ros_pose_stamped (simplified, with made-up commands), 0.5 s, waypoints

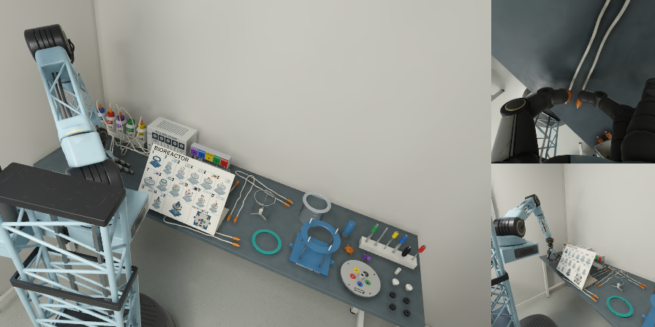R 531 250 828, 5 -6 -100, 67 -74 8, 15, tips 0 -20 158, 30 125 157, 0 18 160, -30 124 158. Base. Camera -588 -432 2015, 78 1 -62, 15 -97 17
pose: {position: {x: 0.5309, y: 0.2496, z: 0.8277}, orientation: {x: 0.932, y: 0.361, z: 0.010, w: 0.038}}
gripper: {position: 0.0146}
thumb: {thumb_x: 0.0000, thumb_y: -0.0198, thumb_z: 0.1578}
index: {index_x: 0.0303, index_y: 0.1246, index_z: 0.1570}
middle: {middle_x: 0.0000, middle_y: 0.0181, middle_z: 0.1597}
ring: {ring_x: -0.0303, ring_y: 0.1242, ring_z: 0.1575}
base: {forward: 0.0000, left: 0.0000, turn_left: 0.000}

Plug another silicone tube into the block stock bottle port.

pose: {position: {x: 0.5296, y: 0.2515, z: 0.8018}, orientation: {x: 0.932, y: 0.361, z: 0.010, w: 0.034}}
gripper: {position: 0.0059}
thumb: {thumb_x: 0.0000, thumb_y: -0.0148, thumb_z: 0.1578}
index: {index_x: 0.0303, index_y: 0.1245, index_z: 0.1571}
middle: {middle_x: 0.0000, middle_y: 0.0141, middle_z: 0.1597}
ring: {ring_x: -0.0303, ring_y: 0.1249, ring_z: 0.1571}
base: {forward: 0.0004, left: 0.0000, turn_left: -0.001}
